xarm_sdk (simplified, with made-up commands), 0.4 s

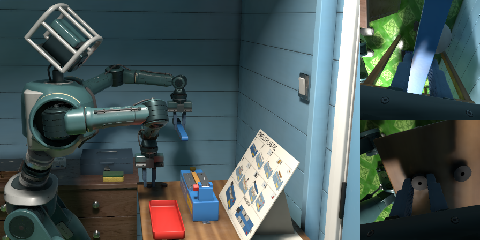R 358 86 818, 0 0 -100, 100 0 0, 22. L 518 405 972, 0 -1 -100, 100 -1 0, 25. Base. Camera 230 -1763 1477, 13 97 -21, 99 -13 2
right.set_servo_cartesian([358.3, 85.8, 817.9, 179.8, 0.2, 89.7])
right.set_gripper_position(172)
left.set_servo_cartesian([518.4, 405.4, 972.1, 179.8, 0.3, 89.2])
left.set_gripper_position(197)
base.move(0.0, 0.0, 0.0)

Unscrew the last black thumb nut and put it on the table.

right.set_servo_cartesian([358.4, 85.8, 815.9, 179.9, 0.1, 89.9])
right.set_gripper_position(265)
left.set_servo_cartesian([518.7, 405.5, 973.1, 179.8, 0.3, 89.2])
left.set_gripper_position(1)
base.move(-0.2, 0.0, 0.0)
